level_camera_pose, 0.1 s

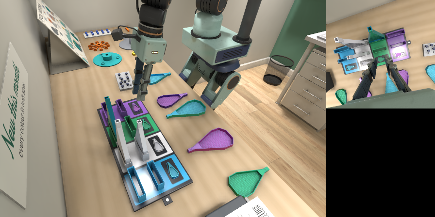R -65 373 475, -20 97 -10, -44 0 90, 28. Base. Camera 543, 2 68 73, 100 -3 0
R484593369480597490456500590028 B500500500

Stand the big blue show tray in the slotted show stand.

R490600371506600503456500590028
